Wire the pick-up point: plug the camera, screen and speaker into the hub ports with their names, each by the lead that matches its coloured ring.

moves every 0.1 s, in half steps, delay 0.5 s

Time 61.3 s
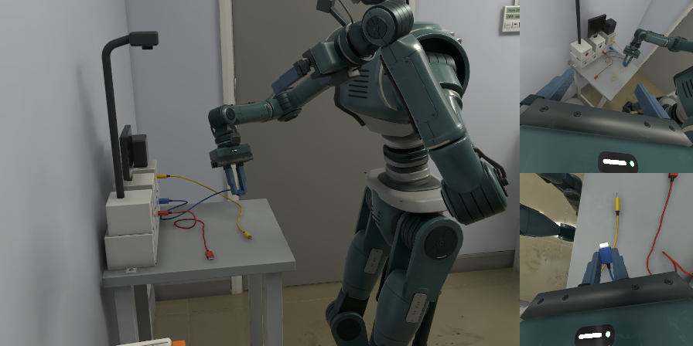C517 R481624605521592466415500447020e517577682 L516535499444550565574497567110e581573453

R474492489500536500500
R472494488500536500500
R473496486500538500500
R473498486500538500500
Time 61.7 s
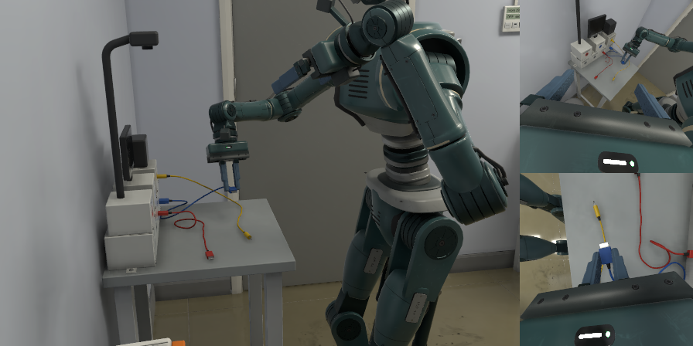C517 R476621602511592461404500473020e517577682 L516535499444550565574497567110e581573453

R472500488499536502500
R472500488497536501500
R472500488498536499500
R472498488500536500500
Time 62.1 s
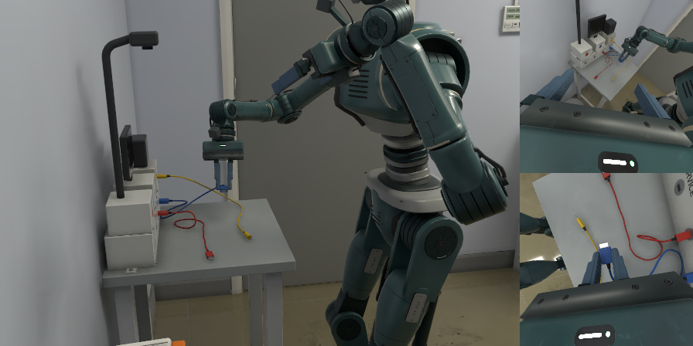C517 R470620599500591459400500501020e517578681 L516535499444550565574497567110e581573453

R474498489500536500500
R474498489500536500500
R474496490500536500500
R474496490500538500500
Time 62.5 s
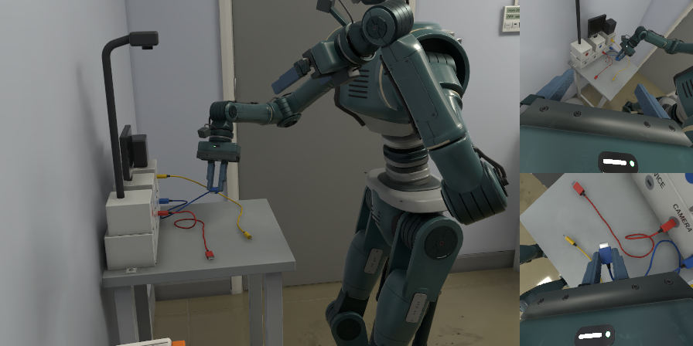C517 R465620596488591460404500528020e516581678 L516535499443550565574497567110e581573453

R474496489498538499500
R474494489498536499500
R476494491499536502500
R476494491500536500500
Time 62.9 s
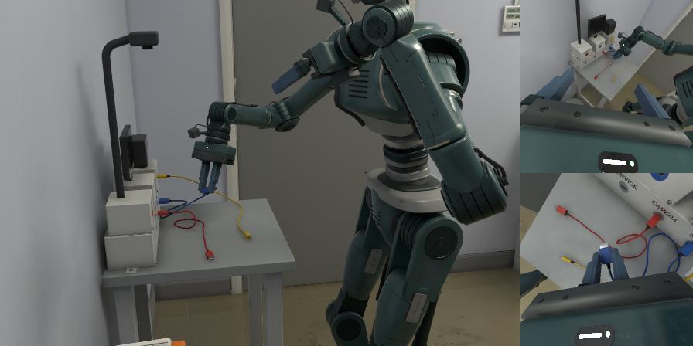C517 R459619594478591465416500553020e515583673 L516535499443550565574497567110e581573453

R478492490500536500500
R476492489500536500500
R476492491500536500500
R476492491500536500500
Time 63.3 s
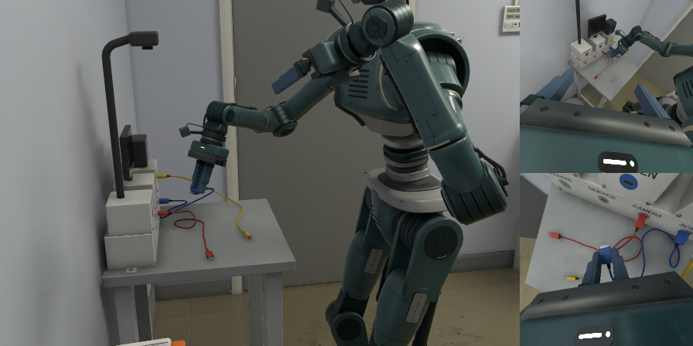C517 R453618591469591472434500575020e512586667 L516535499443550565574497567110e581573453

R471494492499536502500
R467496490500530500500
R465500492500522500500
R467500492500514500500
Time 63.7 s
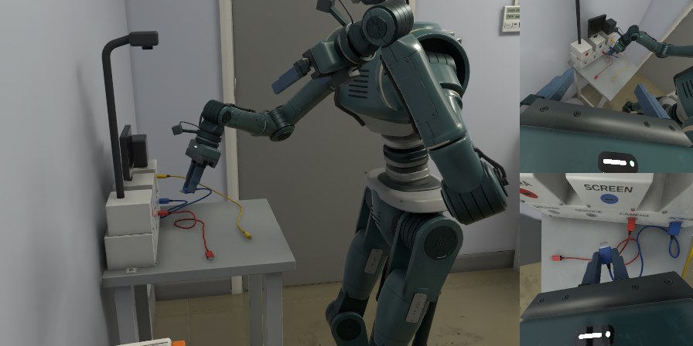C517 R448616589462591482457500590020e510587660 L516535499443550565574497567110e581573453

R472502494
R484502498
hold
hold
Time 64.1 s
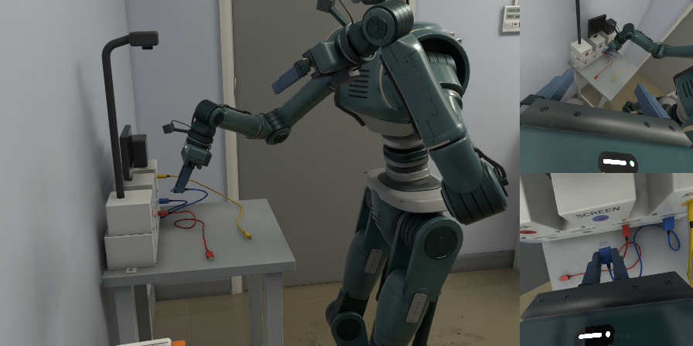C517 R441615587459591492480500598020e506588651 L516535499443550565574497567110e581573453

hold
hold
R498500499
R494498498500502500500
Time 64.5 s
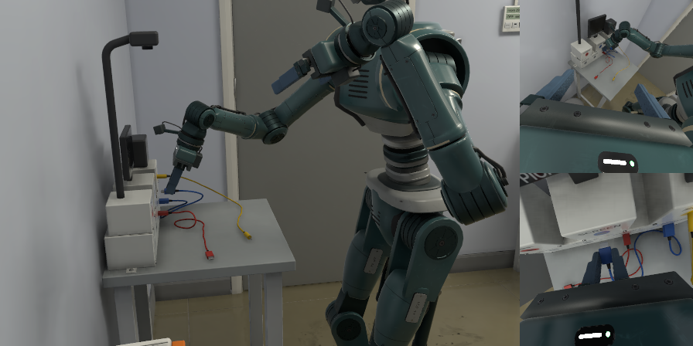C517 R436616586458591494485500599020e504586647 L516535499443550565574497567110e581573453

R491498497501502498500
R488498498
R488498498501500498500
R490500498
R490500498
R488500498
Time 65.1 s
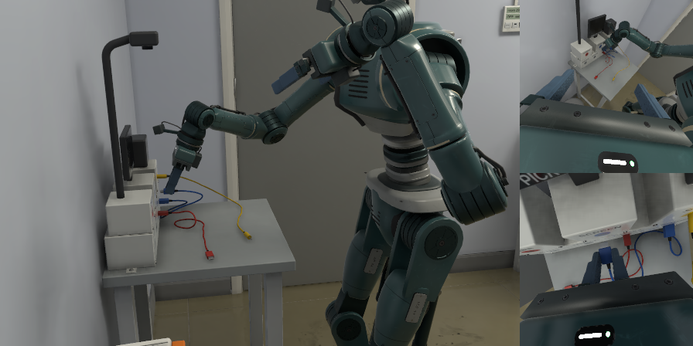C517 R435615586459591494485500599020e504586646 L516535499443550565574497567110e581573453

R488500498
R488498498
R484498496
R482498496
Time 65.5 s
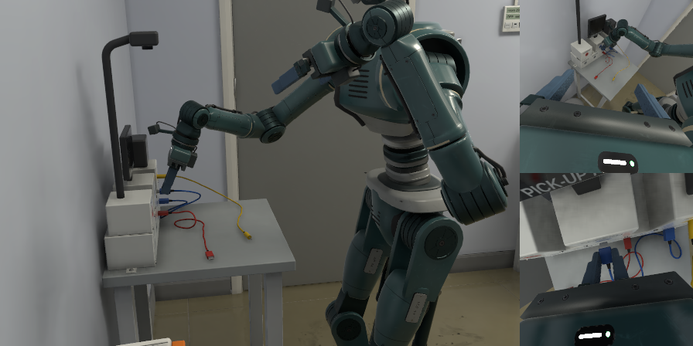C517 R433615586460591495485499599020e502585644 L516535499443550565574497567110e581573453

R478498496
R476498496
R474498495
R474498495
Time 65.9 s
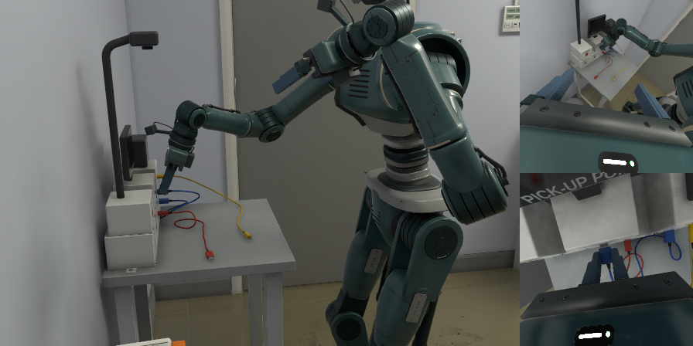C517 R432615586461592495485499599020e501584643 L516535500443550565574497567110e581573453

R496504499500500500500
R496500499499500504500
hold
hold
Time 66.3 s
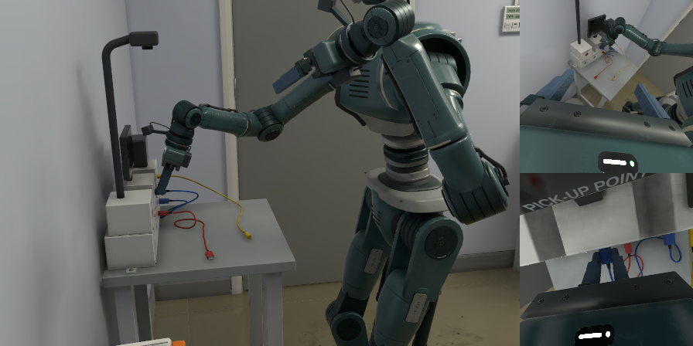C517 R430615585462592495485499599020e500583642 L516535500443550565574497567110e581573453

hold
hold
R496500499499500504500
R499498497
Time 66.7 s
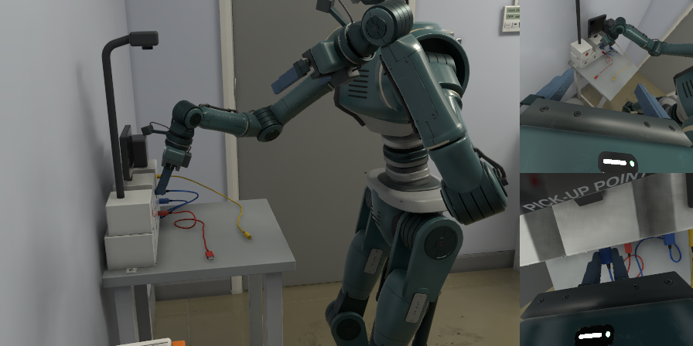C517 R430615585462592495485499599020e500583642 L516535499444550565574497567110e581573453

R503498499
hold
hold
hold
R500500500
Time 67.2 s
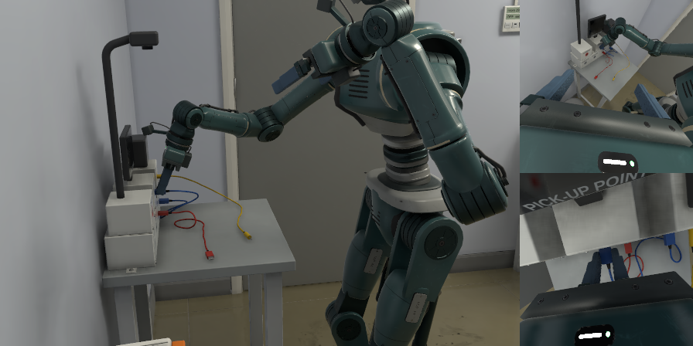C517 R430615585461592495485499599020e501583642 L516535499443550565574497567110e581573453

hold
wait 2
R502500501500500500517
hold
hold
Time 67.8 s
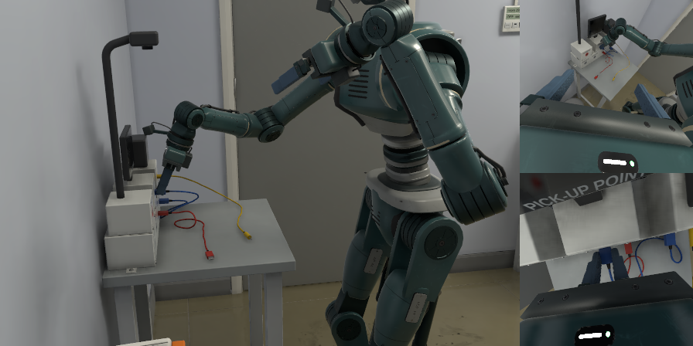C517 R430616585460591495485499599020e501584643 L516535499443550565574497567110e581573453

R500500500
R502494501
R510482502
R521472501499496502491
R532468501499486502500
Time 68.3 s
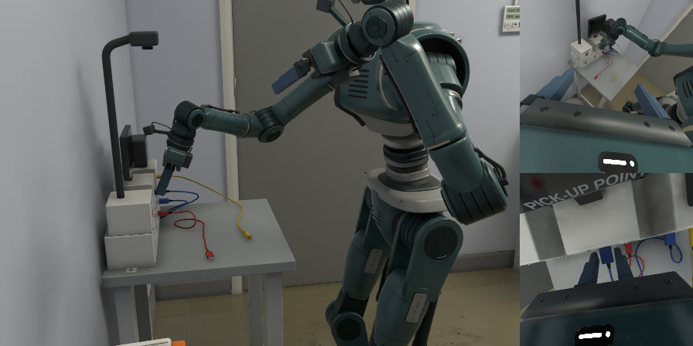C517 R430615585460591495485499599033e501584643 L516535499443550565574497567110e581573453

R539472499500478500500
R541484498500470500500
R539494497502466501500
R539498497502464501500
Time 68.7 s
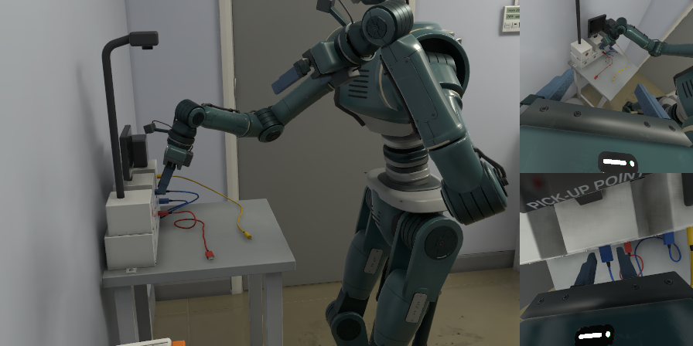C517 R431614585460591495485499599037e501584643 L516535499444550565574497567110e581573453

R540500495500464500500
R542500496500464500500
R541500498500464500500
R541500498500464500500
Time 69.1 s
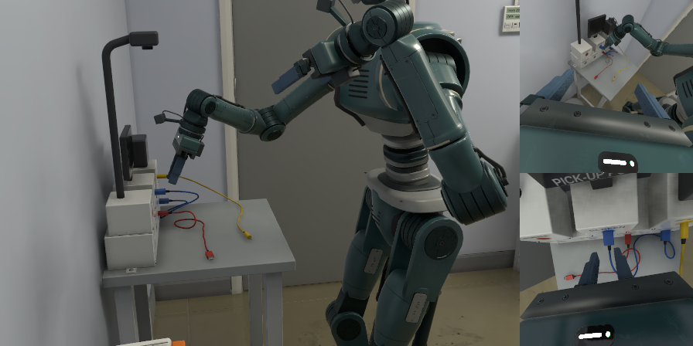C517 R439608585461591488470500595028e503584649 L516535499444550565574497567110e581573453

R542500496500464500500
R544500497500464500500
R544502497500464500500
R541504498500464500500
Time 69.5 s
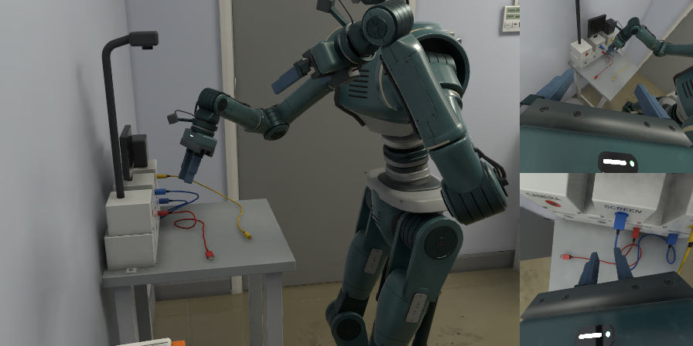C517 R448608585465591478445499584028e506585655 L516535499444550565574497567110e581573453

R541508498500464500500
R539512497500464500500
R535516498501464498500
R534520500501464498500
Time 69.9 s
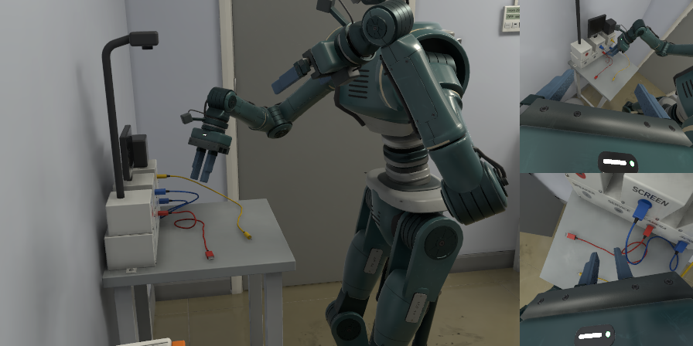C517 R457608584472591469425499566028e509585661 L516535499444550565574497567110e581573453

R532524499500464500500
R530526498500464500500
R529530498500464500500
R528534499500464500500
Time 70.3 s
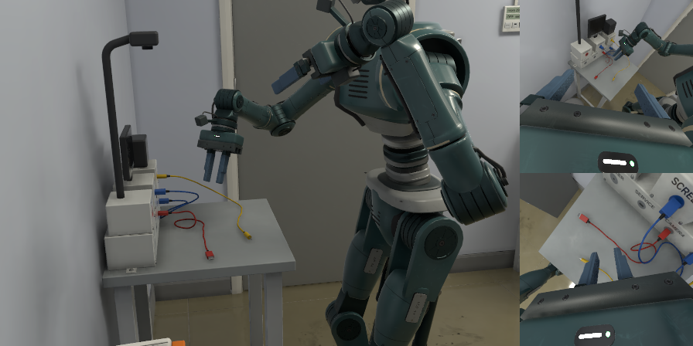C517 R466609584481591463410499543028e511585666 L516535499444550565574497567110e581573453

R527536501500464500500
R527536501500464500500
R526538499500464500500
R526542499500464500500
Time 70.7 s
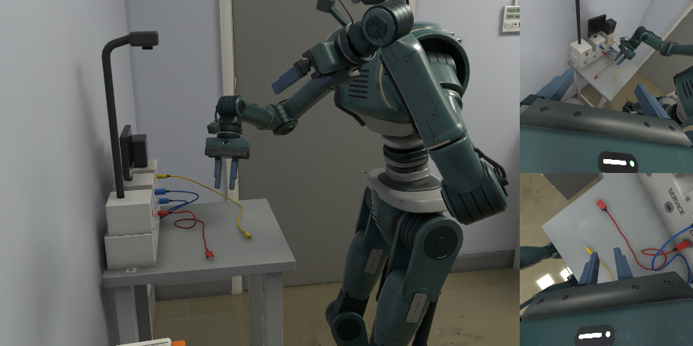C517 R474614583493591459401499516028e513585669 L516535499444550565574497567110e581573453

R527546495500466500500
R524550492500472500500
R519548490500480500500
R511540487500490500500
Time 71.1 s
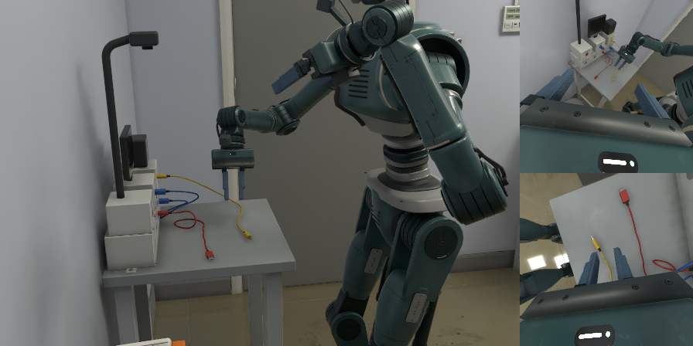C517 R480622583504591459401499488028e515585670 L516535499444550565574497567110e581573453

R506528489
R502514494
hold
hold
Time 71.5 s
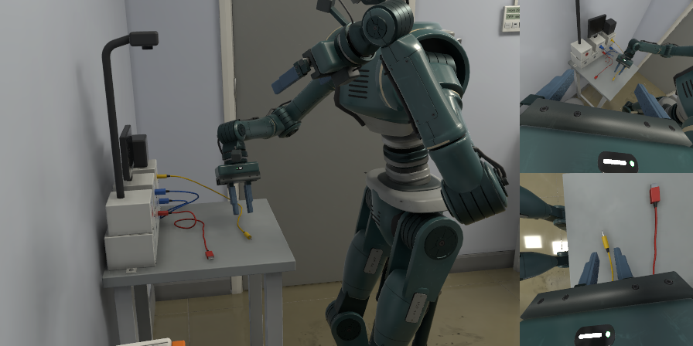C517 R486632582515591461407499464028e515587669 L516535499443550565574497567110e581573453

hold
R501502498
R499506496
R498510493
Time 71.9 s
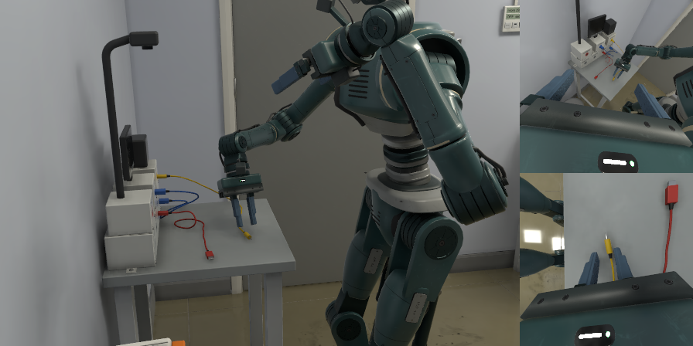C517 R487639580517591462409500459028e516589666 L516535499444550565574497567110e581573453

R498510495498502499500
R499508496
R499508496
R500510494
R502512494
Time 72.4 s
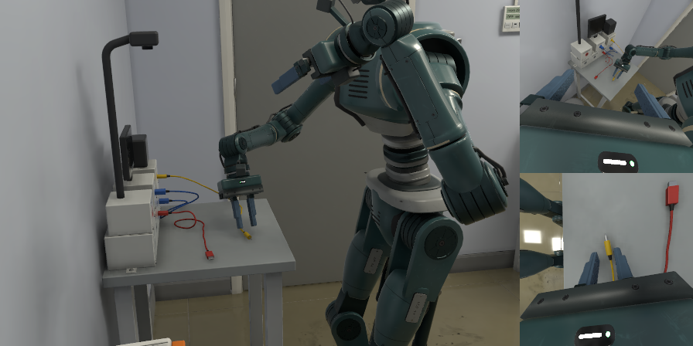C517 R487640579516591462409500460028e516590666 L516535499443550565574497567110e581573453

R502510494
R501510496
R501510496
R501510496
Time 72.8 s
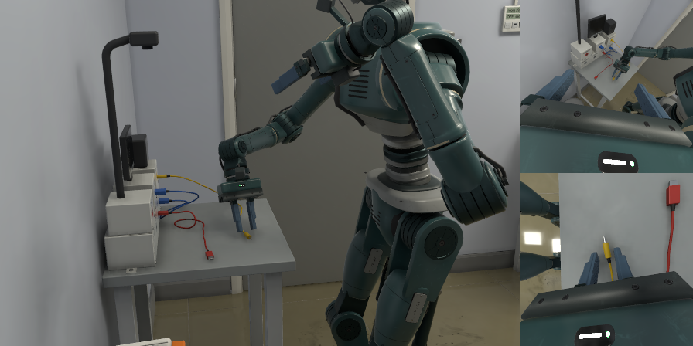C517 R487642578516590461408500460028e517590665 L516535499443550565574497567110e581573453

R501510496
R500500500
hold
hold
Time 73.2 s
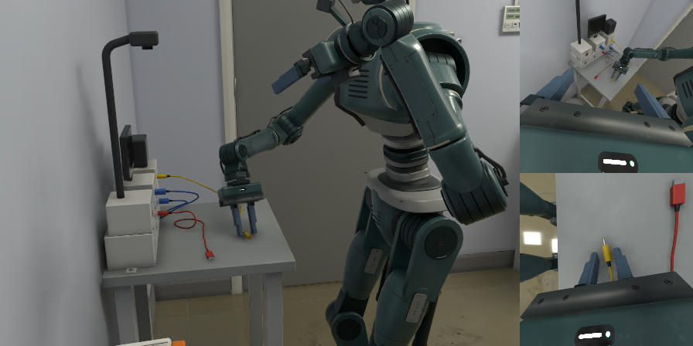C517 R488644577516590461408499460028e517591664 L516535499444550565574497567110e581573453

hold
hold
hold
R500500500500500500472
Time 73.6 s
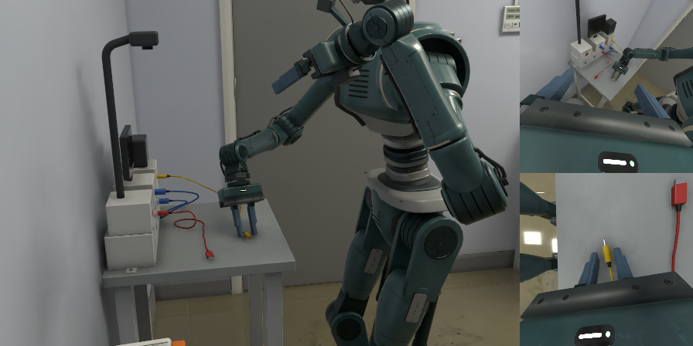C517 R488644577517591461408500460028e517592663 L516535499443550565574497567110e581573453

hold
hold
hold
hold
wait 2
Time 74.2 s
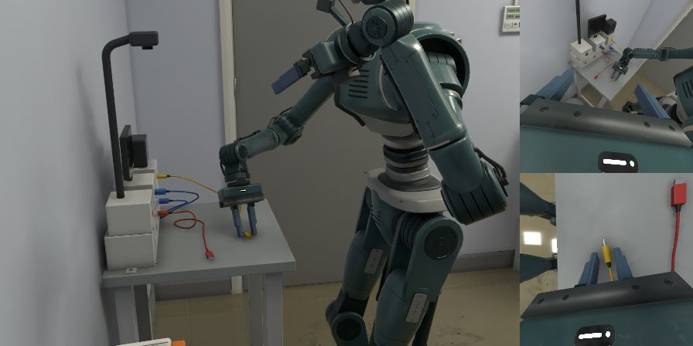C517 R488644577516590461408499460024e517592664 L516535499443550565574497567110e581573453

hold
R498488499500506500500
R498474499501512498500
R494460498501520498500
R490450492500528500500
R483450488498532499500
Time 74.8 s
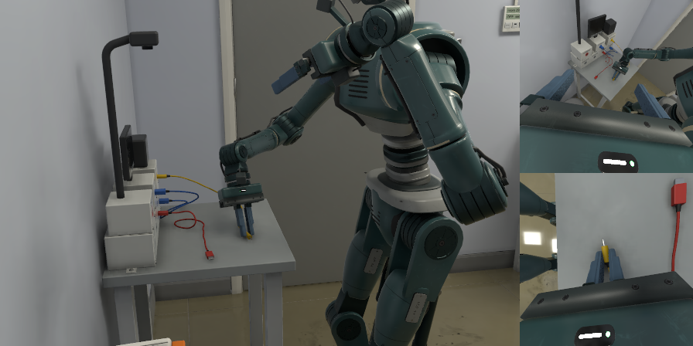C517 R488644577516590461408499460010e517592664 L516535499443550565574497567110e581573453

R480458484498534499500
R477464481498536499500
R477466481500536500500
R476468483500536500500
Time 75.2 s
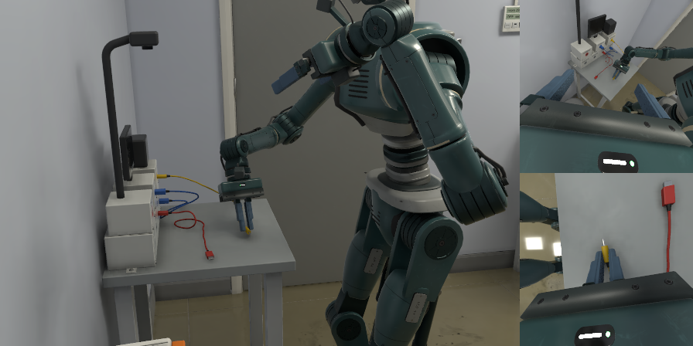C517 R487639577514591460405500469010e517591665 L516535499444550565574497567110e581573453

R474470482500536500500
R473474482500534500500
R473478482498534499500
R471480481498536499500
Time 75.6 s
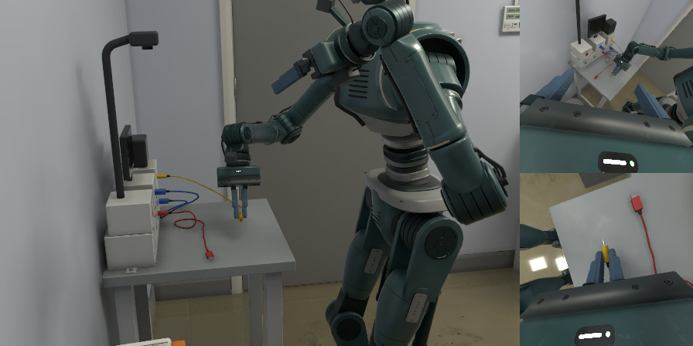C517 R483629573503590457400500494010e516591663 L516535499444550565574497567110e581573453

R471484479500536500500
R470490478499536502500
R468494478499536502500
R466498477500536500500
